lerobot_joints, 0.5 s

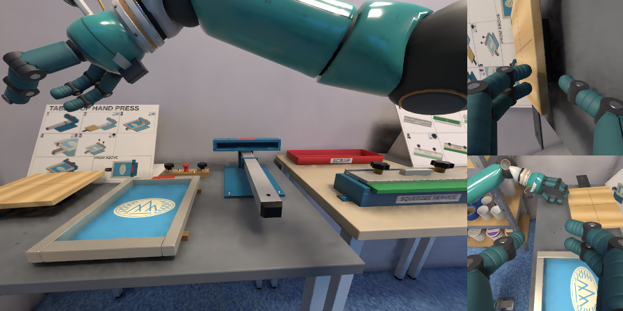R joints 86 17 -47 82 -90 59 -111, 446 239 1087, -5 83 -55, 100 6 -1, 45, tips 0 -32 145, 12 30 146, -12 30 146. L joints 8 36 34 86 84 -57 -56, 495 536 872, 89 -27 -38, -36 11 -93, 30, tips 0 24 146, 12 -23 147, -12 -23 147. Torso joints 473. Base. Camera 201 -5 1070, 96 -5 -29, -5 -100 0
{"right_j1.pos": 85.9, "right_j2.pos": 16.9, "right_j3.pos": -46.9, "right_j4.pos": 81.9, "right_j5.pos": -90.2, "right_j6.pos": 58.9, "right_j7.pos": -111.2, "right_grip.pos": 35, "right_thumb_x.pos": 0.0, "right_thumb_y.pos": -31.9, "right_thumb_z.pos": 145.3, "right_index_x.pos": 11.5, "right_index_y.pos": 30.0, "right_index_z.pos": 146.5, "right_middle_x.pos": -11.5, "right_middle_y.pos": 30.0, "right_middle_z.pos": 146.5, "left_j1.pos": 7.8, "left_j2.pos": 36.3, "left_j3.pos": 34.4, "left_j4.pos": 86.1, "left_j5.pos": 84.1, "left_j6.pos": -56.7, "left_j7.pos": -56.2, "left_grip.pos": 24, "left_thumb_x.pos": 0.0, "left_thumb_y.pos": 24.2, "left_thumb_z.pos": 145.8, "left_index_x.pos": 11.5, "left_index_y.pos": -23.0, "left_index_z.pos": 146.8, "left_middle_x.pos": -11.5, "left_middle_y.pos": -22.7, "left_middle_z.pos": 146.6, "t1.pos": 472.7, "forward.pos": 0.0, "left.pos": 0.0, "turn_left.pos": 0.0}

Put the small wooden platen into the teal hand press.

{"right_j1.pos": 85.9, "right_j2.pos": 16.8, "right_j3.pos": -46.9, "right_j4.pos": 81.9, "right_j5.pos": -90.2, "right_j6.pos": 58.9, "right_j7.pos": -111.2, "right_grip.pos": 36, "right_thumb_x.pos": 0.0, "right_thumb_y.pos": -31.1, "right_thumb_z.pos": 145.4, "right_index_x.pos": 11.5, "right_index_y.pos": 31.0, "right_index_z.pos": 146.5, "right_middle_x.pos": -11.5, "right_middle_y.pos": 31.0, "right_middle_z.pos": 146.5, "left_j1.pos": 20.9, "left_j2.pos": 42.0, "left_j3.pos": 30.6, "left_j4.pos": 66.2, "left_j5.pos": 90.4, "left_j6.pos": -65.1, "left_j7.pos": -70.1, "left_grip.pos": 18, "left_thumb_x.pos": 0.0, "left_thumb_y.pos": 21.2, "left_thumb_z.pos": 144.8, "left_index_x.pos": 11.5, "left_index_y.pos": -19.5, "left_index_z.pos": 146.3, "left_middle_x.pos": -11.5, "left_middle_y.pos": -20.2, "left_middle_z.pos": 146.1, "t1.pos": 472.7, "forward.pos": -0.1, "left.pos": -0.1, "turn_left.pos": 0.0}
